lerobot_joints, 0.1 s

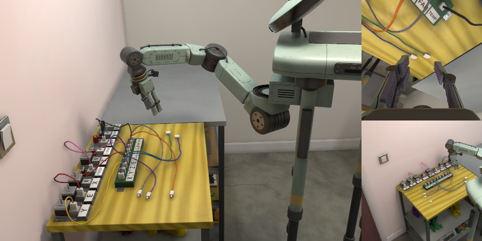R joints 43 116 -83 88 112 -115 -13, 707 -18 169, -15 -28 -95, 86 -50 1, 50. Torso joints 610. Base. Camera 126 1280 754, 30 -86 -42, -95 -31 -5
{"j1.pos": 43.1, "j2.pos": 116.4, "j3.pos": -83.1, "j4.pos": 88.0, "j5.pos": 111.7, "j6.pos": -115.0, "j7.pos": -12.7, "grip.pos": 42, "t1.pos": 609.8, "forward.pos": 0.0, "left.pos": 0.0, "turn_left.pos": 0.0}

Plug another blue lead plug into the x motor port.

{"j1.pos": 44.7, "j2.pos": 118.1, "j3.pos": -84.2, "j4.pos": 95.6, "j5.pos": 109.3, "j6.pos": -115.1, "j7.pos": -22.0, "grip.pos": 42, "t1.pos": 608.3, "forward.pos": -0.1, "left.pos": 0.0, "turn_left.pos": 0.0}
